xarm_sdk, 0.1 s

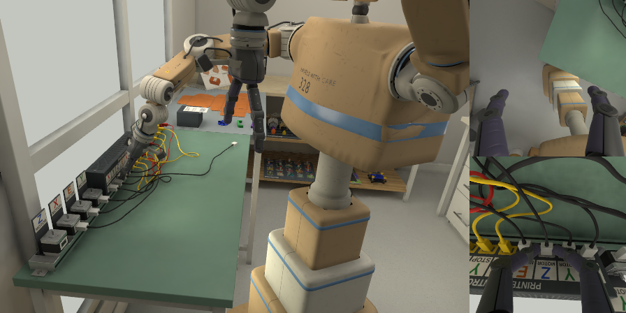R 565 -312 56, 39 -21 -89, 44 90 -2, 16, tips 0 -19 145, 0 14 144. L 377 162 363, 0 0 -100, 0 -100 0, 126, tips 0 75 146, 0 -74 147. Base. Camera 622 712 583, -36 -84 -42, -93 37 5
right.set_servo_cartesian([564.5, -311.7, 56.0, -178.5, 26.5, 154.7])
right.set_gripper_position(109)
right.move_thumb(0.0, -18.8, 144.8)
right.move_index(0.0, 14.0, 143.9)
left.set_servo_cartesian([377.1, 162.3, 362.6, -180.0, 0.1, 0.0])
left.set_gripper_position(850)
left.move_thumb(0.0, 74.6, 146.0)
left.move_index(0.0, -74.0, 146.6)
base.move(0.0, 0.0, 0.0)

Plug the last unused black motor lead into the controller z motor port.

right.set_servo_cartesian([555.9, -308.2, 52.4, -179.4, 26.4, 154.3])
right.set_gripper_position(103)
right.move_thumb(0.0, -17.9, 144.6)
right.move_index(0.0, 13.8, 143.9)
left.set_servo_cartesian([377.7, 162.0, 362.5, -180.0, 0.1, 0.0])
base.move(-0.1, 0.0, 0.0)
